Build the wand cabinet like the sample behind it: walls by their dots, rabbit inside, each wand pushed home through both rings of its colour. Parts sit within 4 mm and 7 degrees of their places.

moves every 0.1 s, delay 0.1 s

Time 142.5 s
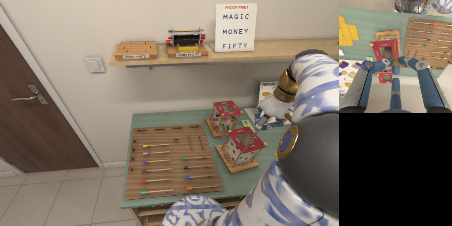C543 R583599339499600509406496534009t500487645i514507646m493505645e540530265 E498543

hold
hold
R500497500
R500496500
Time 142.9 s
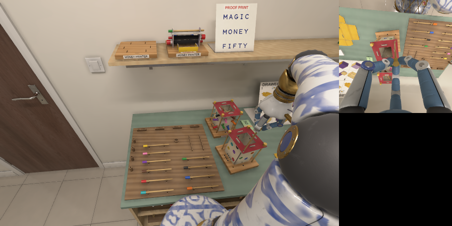C543 R583600339499600509406496534009t500487645i514507646m493505645e540530265 E498543

R500495500
R500495501
R502496503
R504497506t501513493i480488487m516492490
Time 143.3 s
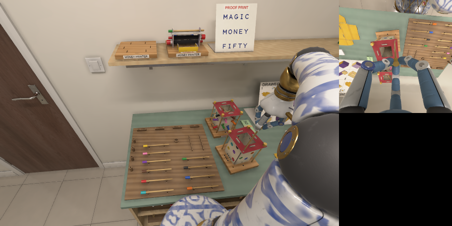C543 R583598339499600509406496534009t500487645i514507646m493505645e540531265 E498543

R505497508
R505498508
R503499505
hold
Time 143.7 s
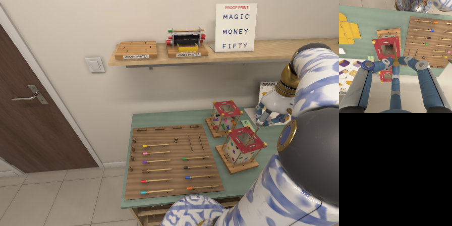C543 R585597342499600509406496534009t500487645i513507646m493505645e541531268 E498543

hold
R500499500498500502500
R500498500495500503500
hold
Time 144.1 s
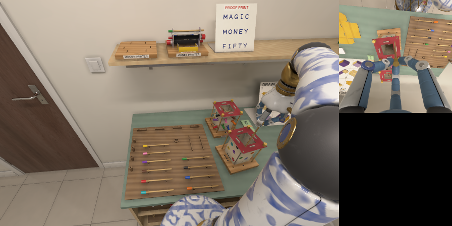C543 R585596342497600507406495534009t500487645i513507646m493505645e543531270 E498543

hold
hold
Rt501513493i479488486
hold
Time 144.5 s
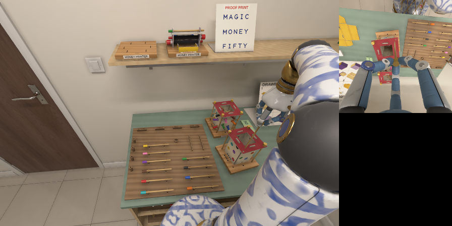C543 R585596342496600505406495535009t500487645i513507646m493505645e543532271 E498543

R498502497
R496503494t501513493
R496504494t501513493
R497504496t501513493
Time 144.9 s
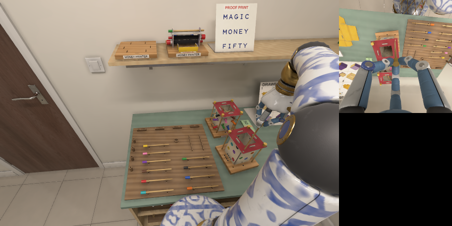C543 R584597341496600505406495535008t500487645i513507646m493505645e542531269 E498543

R498503498t501513493
R499502499t501513493
R500503499t501513493
R500503500t501513493
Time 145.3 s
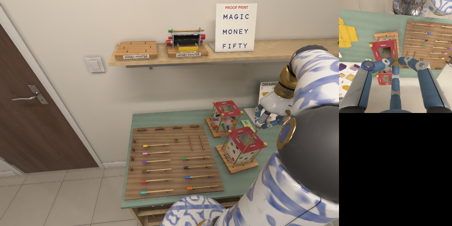C543 R583599340496600505406495534008t500487645i513507646m493505645e542531268 E498543

R500502500t501513493
Rt501513493
Rt501513493m516492490
Rt501513493
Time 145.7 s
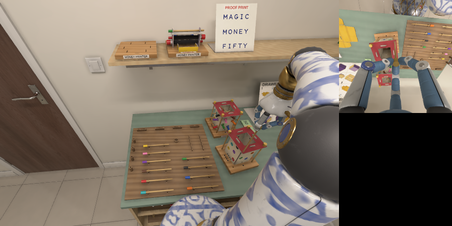C543 R583599340496600505406495535008t500487645i513507646m493505645e542531268 E498543

R501501500t501513493
R501507501499500501500t501513493
R502515502t501511495i482489489m513494493
R501526502499500501500t501512494i481489488m514494492
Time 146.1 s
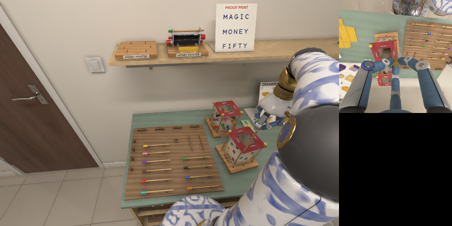C543 R583601340496600504406494535008t500487645i513507646m492504645e542531270 E498543

R500535500t501511494m513494492
R500540500t501511494i482489488
R500541500t501513493i481487487m516493490
R500543500t501515492i479486485m519492488
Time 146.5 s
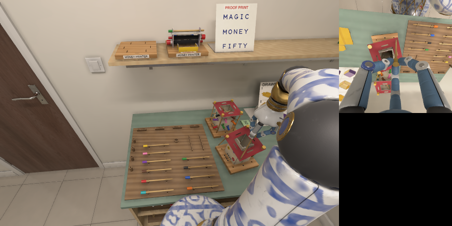C543 R584617340495600503406494535008t500487645i512508645m492504646e544532273 E498543

R500545500t501516492
R500537500t500513493i484489489m516491488
R499525499
R500513499t500499503i503501504m498502504
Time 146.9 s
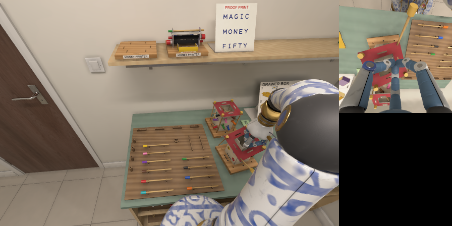C543 R583633340495600503406494535000t500491644i507505643m497501643e547534278 E498543

R500504500i502501504
Rt500501502i501500503m500501503
R500500500t500505500i497498501
Rt500506499i495497499
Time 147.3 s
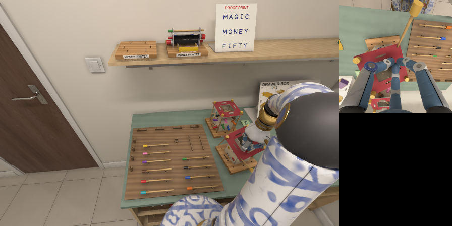C543 R583636340495600503406494535002t500490647i509506647m495503647e548534279 E498543

Rt500506499i494496499
Rt500505498i495497497m505496497
Rt500505497i494496496m506496496
R500499500t500506497i494496496
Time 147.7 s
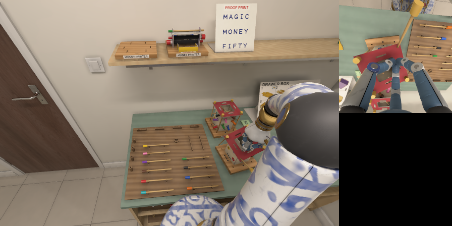C543 R583636340495600503406494535000t500492648i507504648m495504647e548534279 E498543

R500495500m506496497
R500490500
R500491499
Rt500505497
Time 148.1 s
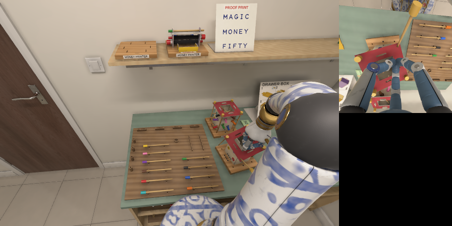C543 R583633340495600504406494535000t500493647i507504647m495504647e547533277 E498543

R500499500
hold
Rt500504498m505497497
Rt500498501i501500500m499500500
Rt500481506i519511506m481511506
Rt500450506i542524506m455526506
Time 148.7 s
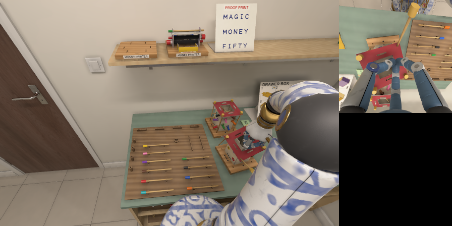C543 R583632340495600504406494535002t500490648i509504648m494504648e547533277 E498543

Rt500438500i554532501m444532501
Rt500448494m456525496
Rt500473494i527516493m473515493
Rt500488495i514508494m486508494
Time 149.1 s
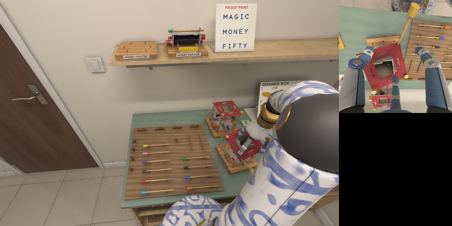C543 R583632340495600504406494535127t500425650i561535651m439535651e547533277 E498543

hold
Rt500499499i503502498m497501498
R492504498500501500500t500511499i496498499m504497499
R480511496500502500500t500516500i490494500m510494500
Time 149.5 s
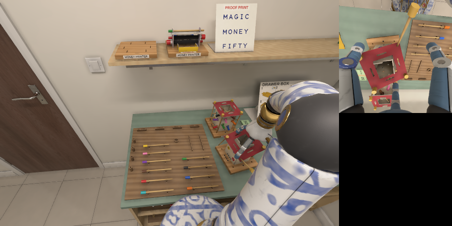C543 R583633340495600504406494535142t500419647i570540647m430540647e546533277 E498543

R469522495499504499500t500512500i490494500m510494500
R462533494499507499500t500507500i490495500m510495500
R465545497499509498500t500504500i490495500m509495500
R475553501499510498500t500504500i490495500m510495500
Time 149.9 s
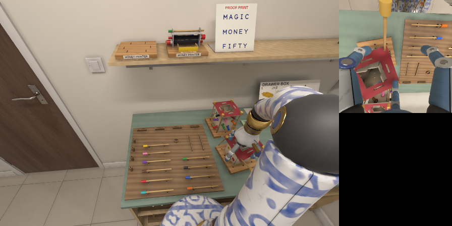C543 R570644338497600503410496542116t500435647i558533647m443533647e544533279 E498543

R485557506499510498500t500499500i490494500m509494500
R491556510499509499500t500491500i490494500m510494500
R495545509500507499500i490494500m510494500
R498534506500504499500t500495500i490494499m510494499
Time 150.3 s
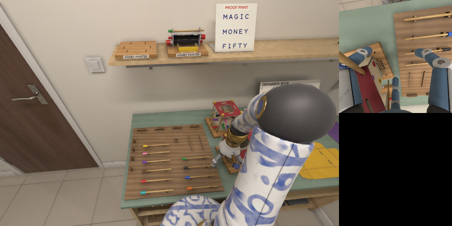C543 R563668340499600500416499554100t500431647i545526647m454526647e548541297 E498543

R500518502500502499500i490494494m510494494
Ri490494490m510494490
R500500500501500500500i489494488m511494488
Ri490494491m510495491
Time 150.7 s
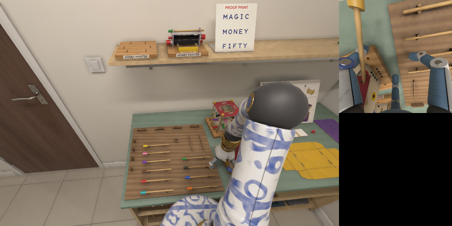C543 R563675341500600500418500557081t500428647i532519639m468518639e549543300 E498543

Ri491494495m509495495
Ri492495498m508495498
R500500500t500514500i497498498m500500498
R500496500t500511500i499500500m501499500
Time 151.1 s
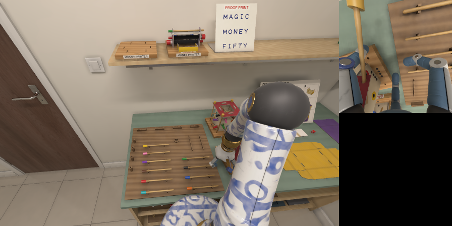C543 R563675342500600501418500557065t500428647i521512633m479512633e549543300 E498543

R500486500t500513499i498499500m503498500
R500475500t500512500
R500465500t500509500
R500466500t500503500
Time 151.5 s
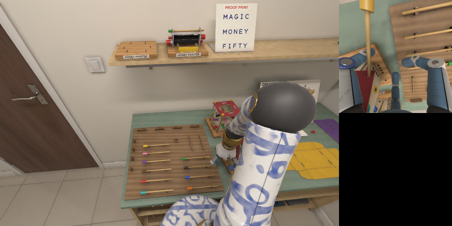C543 R563667342500600501418499557050t500446647i519511632m481511632e546539293 E498543

R500478500t500498500
R500492500t500491501m501500500
Rt500495501i493496496m507496496
Rt500506501i487493492m512493492
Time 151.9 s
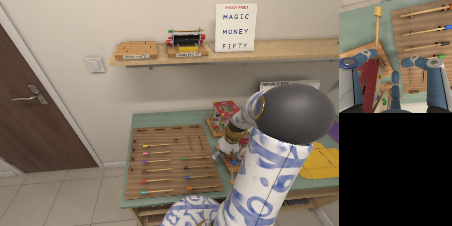C543 R563659341500600501418499557051t500443647i519511632m482510632e545537289 E498543

Rt500515500i485492490m514492490
Ri491495494m509495494
Ri497498498m504498498
Ri498499499m502500500
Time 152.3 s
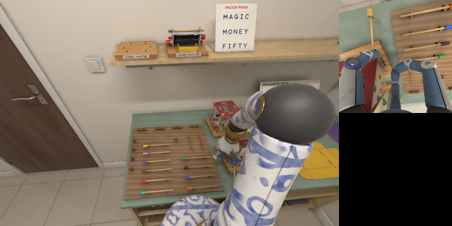C543 R563659341500600501418499557024t500455648i507504625m493503624e545537289 E498543

R500497500m502500500
R500487500
R500475500t500499500
R500461500
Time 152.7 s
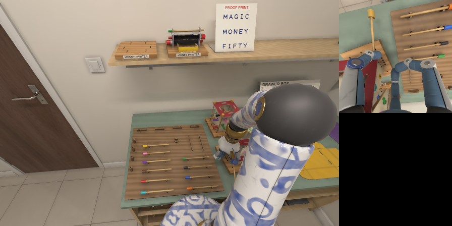C543 R563656341500600501418499557023t500456647i508503625m494503625e544535285 E498543

R500452500
R501451500
R500458500
R500475500
